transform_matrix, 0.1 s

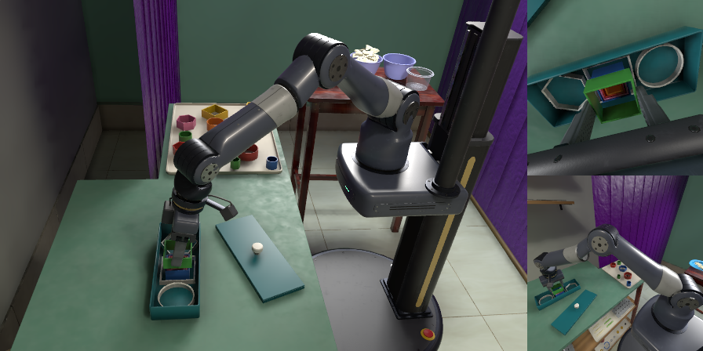R 629 345 72, 21 -1 -98, 2 100 0, 57. Base. Camera 581 1075 754, -14 -82 -56, -99 13 6
matrix: -0.978 0.022 0.207 0.629 0.022 1.000 -0.007 0.345 -0.207 -0.002 -0.978 0.072; gripper: 0.057
base: 0.000 0.000 0.000

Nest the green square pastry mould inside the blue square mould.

matrix: -0.978 0.022 0.207 0.629 0.022 1.000 -0.007 0.343 -0.207 -0.002 -0.978 0.073; gripper: 0.048
